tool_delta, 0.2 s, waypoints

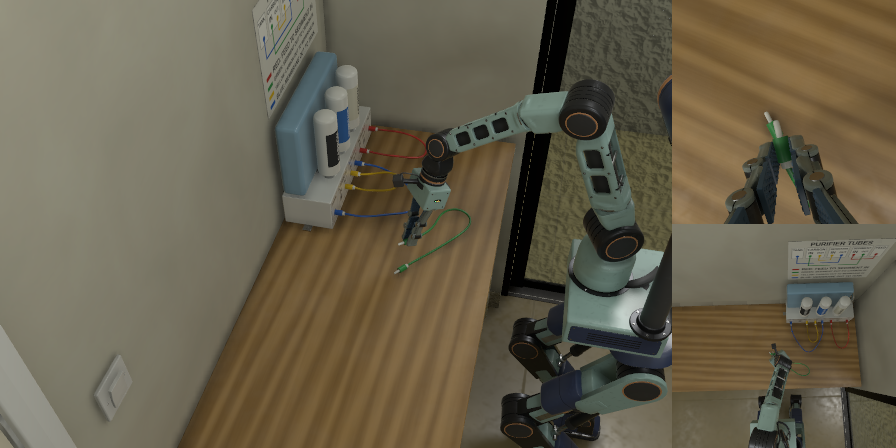R 112 1366 1303, -27 96 -10, -37 0 93, 14. Base. Camera 1472, -4 71 70, 100 6 0

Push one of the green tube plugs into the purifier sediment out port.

R464548489495500517486 B500500500
